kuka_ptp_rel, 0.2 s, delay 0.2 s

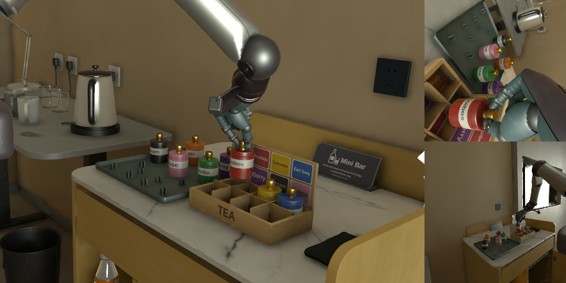R joints 13 52 -27 86 -105 -72 5, 588 -149 150, 49 0 -87, -1 100 -1, 5, tips 15 32 124, 16 59 126, 7 44 67, -10 40 59, -20 38 54. Torso joints 731. Base. Camera -142 -871 417, 65 72 -25, 75 -66 5

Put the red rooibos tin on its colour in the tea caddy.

GRIP(0.0)
